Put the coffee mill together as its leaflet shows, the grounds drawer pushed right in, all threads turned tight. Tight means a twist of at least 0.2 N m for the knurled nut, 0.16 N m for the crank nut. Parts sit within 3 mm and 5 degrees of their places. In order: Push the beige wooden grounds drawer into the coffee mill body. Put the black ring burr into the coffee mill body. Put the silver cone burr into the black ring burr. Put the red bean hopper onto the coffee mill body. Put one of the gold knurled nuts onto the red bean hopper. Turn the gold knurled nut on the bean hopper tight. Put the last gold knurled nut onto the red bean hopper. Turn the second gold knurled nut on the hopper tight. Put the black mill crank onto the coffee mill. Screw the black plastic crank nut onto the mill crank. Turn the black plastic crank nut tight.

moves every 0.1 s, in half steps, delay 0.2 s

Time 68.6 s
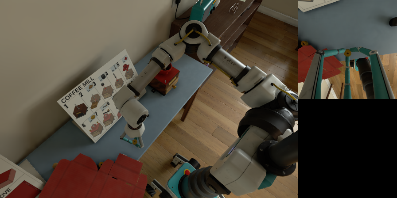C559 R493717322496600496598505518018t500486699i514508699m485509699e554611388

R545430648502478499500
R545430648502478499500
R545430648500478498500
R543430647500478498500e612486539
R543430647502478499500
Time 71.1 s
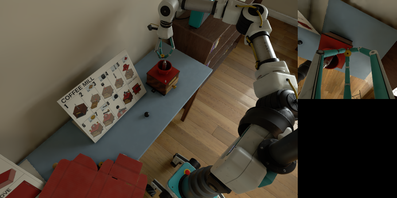C559 R527695438499600496571503570018t500487699i513509699m485509699e612615412

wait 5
R499496496
hold
hold
R501496496500498502500
R501496496501500504500
R501498496
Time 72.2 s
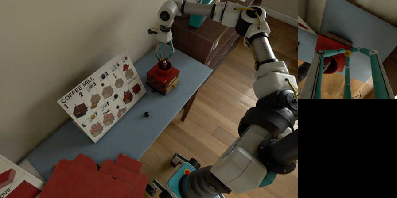C559 R527698438499600496571504570018t500487699i513509699m485509699e612615412

R501502496
R500502498
R500502498
R500500500
R499500498
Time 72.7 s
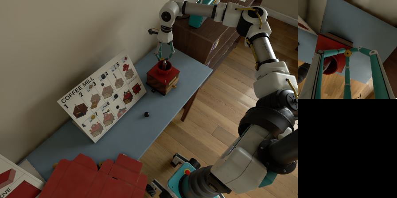C559 R527699437497600496571505570018t500487699i513509699m485509699e614616412

R497498495
R498498493t499517494i476486489m528486487
R500498494
R501500494
R502500499
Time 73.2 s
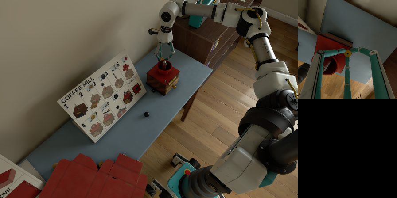C559 R527699438497600496571505570018t500487699i513509699m485509699e614616412

R500502498
hold
R499502498
hold
hold
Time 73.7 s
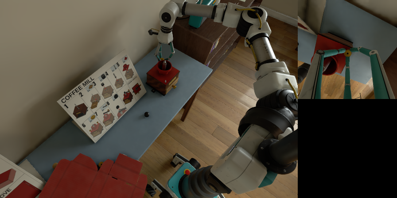C559 R527700438497600496571505570018t500487699i514508699m485509699e614616412

hold
R499502496500502500500t499517495i475488489
R499506496500506500500
R499508498500516500500
R500506498500526500500
R500502498500536500500
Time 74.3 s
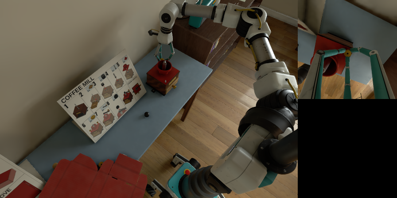C559 R527701438497600496573505569018t500487699i513509699m485509699e614617412

R500500498500540500500
R499500498500530500500
hold
Rt499516494i475487489m528484487
hold
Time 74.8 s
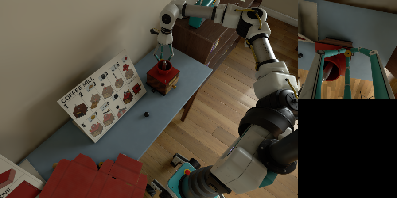C559 R527701438496600497587505550018t500487699i513509699m485510699e614617412

hold
Rt499508498i487493496m515492495
Rt500500501i500500501m501500500
Rt500499500i501500500m499501500
Rt500498500i501500500m499501500
Rt500498499i501501499m499501500
Rt500497500i502501500m499501500
Rt500492500i505503500m495502500
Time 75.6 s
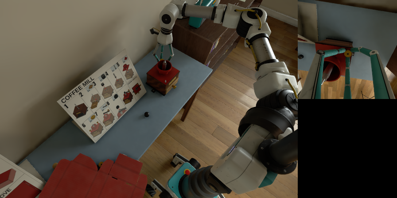C559 R527701438496600497587505549023t500486699i515510699m482512699e614617412

Ri505502500
Ri503501500m497500500
Rm501499500
R501496496m502498500
R501496496502494499500m502499500
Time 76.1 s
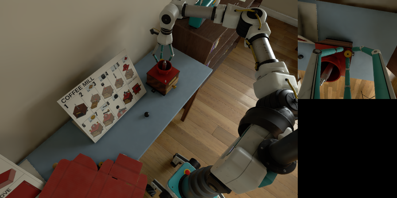C559 R527702438496600497587505549035t500477699i520512699m478513699e614617412

R503496497505488497500
R503494495505480495500
R501494513505480495500
R497496543
R479498542502480499500
R454498503500458498500e445504496
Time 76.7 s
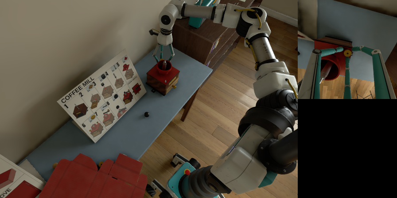C559 R528701439499600499582501558034t500477699i520512699m479512699e612616412

R453496451502454500500e464492497
R482494415502478500500e504486499
R527496416502520500500m501492499
R570496441500560500500m497480499
R578494493500576500500m501483498
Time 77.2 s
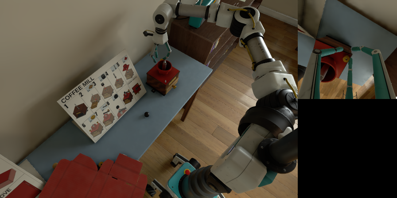C559 R523702437500600500568500573042t500477699i520512699m483531700e609615411

R570498549498566500500m500497500
R532500576498530500500t500501500i487511499m501500500
R478498577498482500500t500505499i485501497m506499499
R431498551502446500500t500516496i488493496m512495496
R417502504502426499500t500528493i482489494m519490494
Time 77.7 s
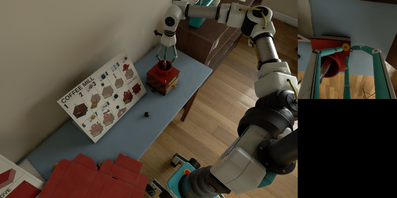C559 R534701437500600499590501543038t500471700i522512699m480510699e619615412

R439498447502438500500t500499500i504503502m494504502
R481494413502472500500i510506504e500486498
R529496417500518500500m480505505e549484500
R575496441498560500500m472498506
R594494489499576498500m464505509
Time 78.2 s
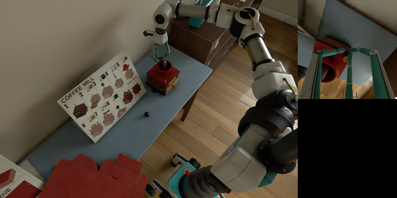C559 R522701439499600500568500574023t500480698i516509698m501516694e607616411

R572494549500568500500m487502502
R530500578499532498500i486512499m501499500
R477498577500484500500i486506498m508498499
R431498551502446500500t500507499i498501500
R417502504502426499500t500514498i500499500m505499499
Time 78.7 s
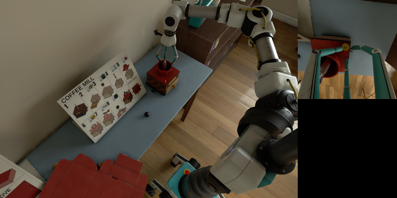C559 R534701437500600499590501543044t500470700i522512700m471513701e619615412

R437498447502438500500t500505499
R479494410502472500500t500501500i501499500e502488499
R528494414502518500500t500498500m501493499
R567494440500560502500m499485499
R578494493500576502500m501484498
